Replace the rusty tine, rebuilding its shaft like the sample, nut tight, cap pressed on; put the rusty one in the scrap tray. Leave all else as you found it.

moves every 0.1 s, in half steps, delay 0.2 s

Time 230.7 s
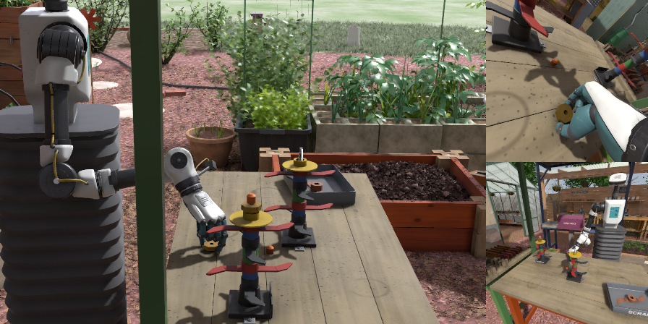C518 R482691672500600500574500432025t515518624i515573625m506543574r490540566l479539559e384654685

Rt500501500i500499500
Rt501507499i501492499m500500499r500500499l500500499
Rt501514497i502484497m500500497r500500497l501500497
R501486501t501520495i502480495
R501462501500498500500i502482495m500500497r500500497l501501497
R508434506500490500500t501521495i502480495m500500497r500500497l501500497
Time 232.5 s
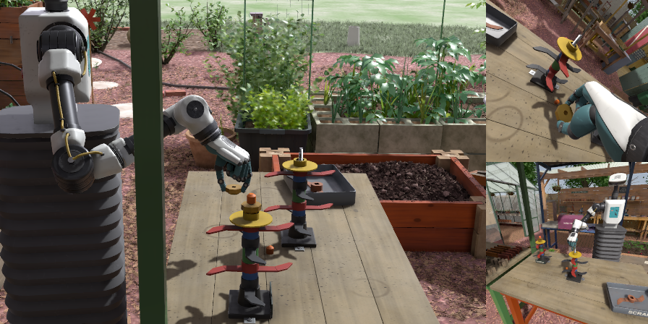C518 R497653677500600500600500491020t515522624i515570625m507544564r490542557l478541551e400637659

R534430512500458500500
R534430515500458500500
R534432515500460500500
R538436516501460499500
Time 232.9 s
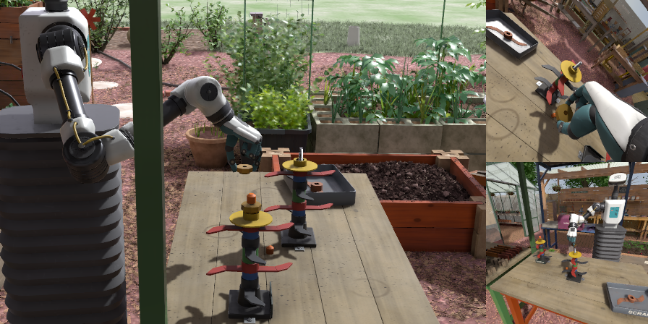C518 R503640679500600500598500519020t515522624i515570626m507545563r490542556l478542550e410627653

R545442518501460499500
R555452519500460500500
R565464523500458500500
R575474528500458500500
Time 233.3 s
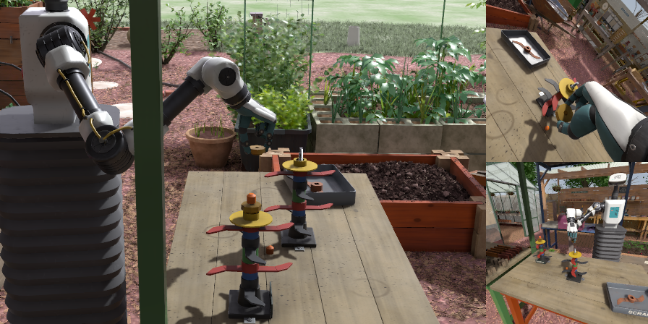C518 R511628681500600500589500545020t515522624i515570626m507545563r490542556l478542550e423624658

R583484531499458499500
R583490531499462499500
R579492529499464499500
R561496522499470499500
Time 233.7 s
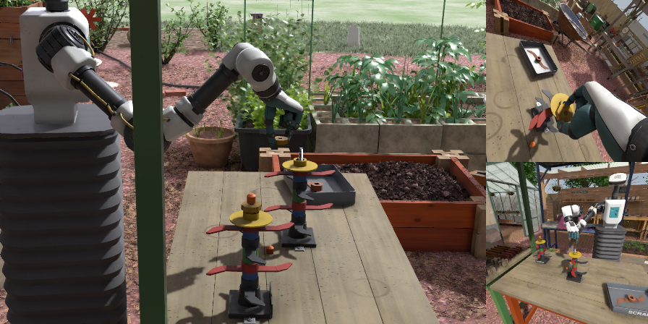C518 R527624686500600501573500568020t515522624i515570626m507545563r490542556l478542550e443620675

R538502516499480499500
R518506507499490499500
hold
hold
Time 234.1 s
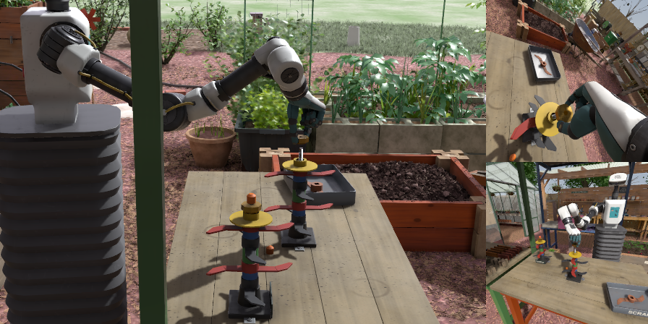C518 R538625690499600500560500580020t515522624i515570626m507545563r490542556l478542550e456608687

hold
hold
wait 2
R494496503
hold
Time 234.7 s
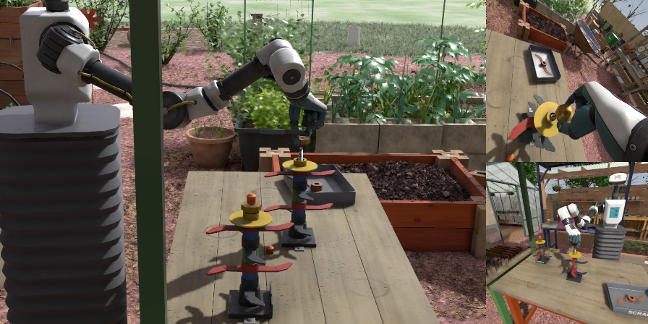C518 R539625690500600500559500581020t515522624i515570626m507545563r490542556l478542550e456607688

R493494501
hold
hold
R497496503
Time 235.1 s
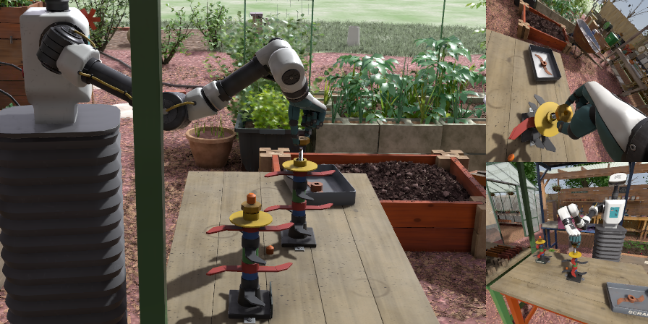C518 R538625690500600500559500581020t515522624i515570626m507545563r490542556l478542550e456607688

hold
R497500503
R497504503
R496508504
R496506504
R497506503
R497504503
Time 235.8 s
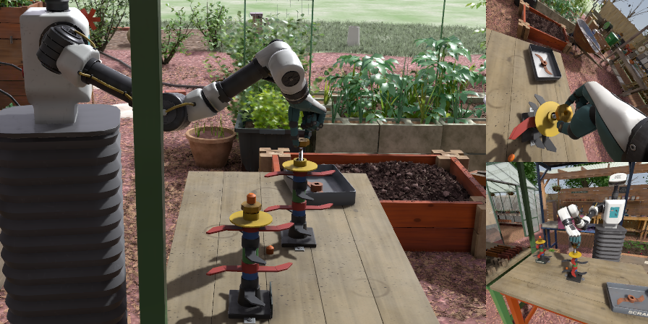C518 R538627690500600500559500581020t515522624i515570626m507545563r490542556l478542550e456608687

R497504503t501520495i503480494r500501500
R497502503
R497504503
R496506501
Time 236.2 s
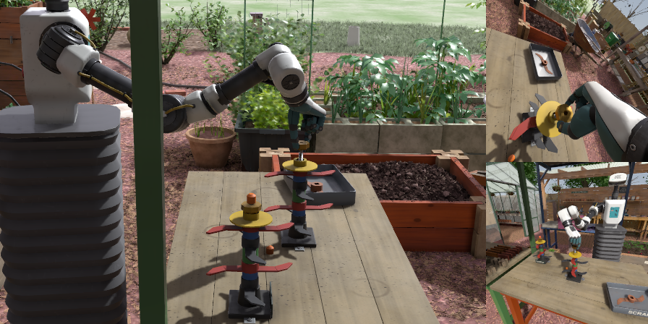C518 R538629690500600500559500581020t515522624i515570625m507545563r490542556l478542550e455609688

R496506501
R496506501
R497508503
R497508503
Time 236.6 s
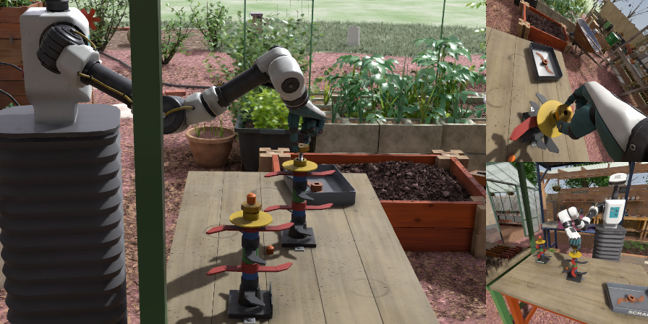C518 R538631690500600500559500581020t515522624i515570625m507545563r490543556l478542550e455610687

R497508503
R496508501
R496508501
R496506501
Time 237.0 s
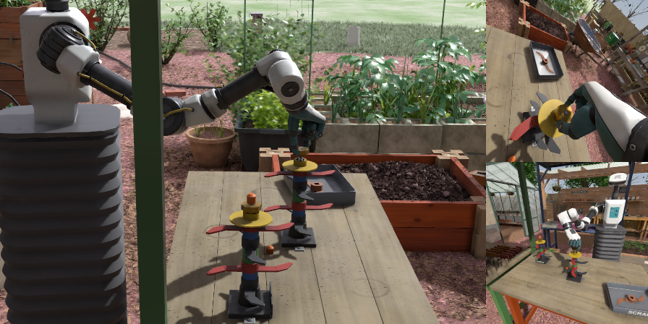C518 R538633690500600500559500581020t515522624i515570625m507545563r490543556l478542550e454611688

R497502503
hold
hold
R497500503500542500500
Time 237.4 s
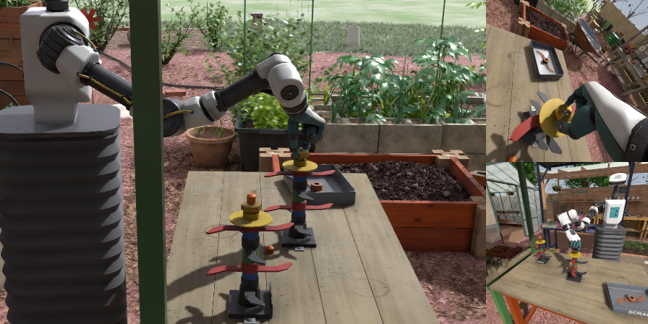C518 R538635690500600500559500581020t515522624i515570625m507545563r490543556l478542550e454612687

R497500503500584500500
R497500503500610500500
R497500503500616500500
R499500504500618500500
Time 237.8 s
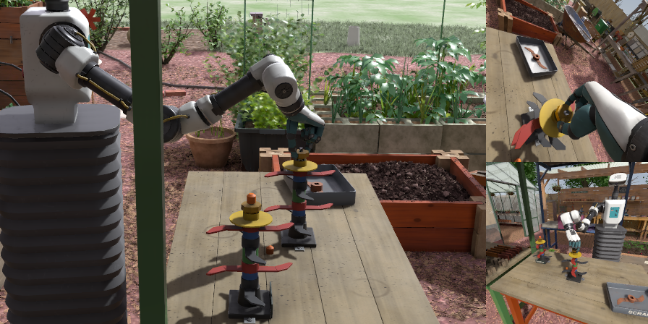C518 R538635690500600500577500564020t514522624i515570625m507545563r490543556l478542550e450618688

R499502504500620500500
R499502501499618501500
R499502501499618501500t505520495
R499502501499618501500
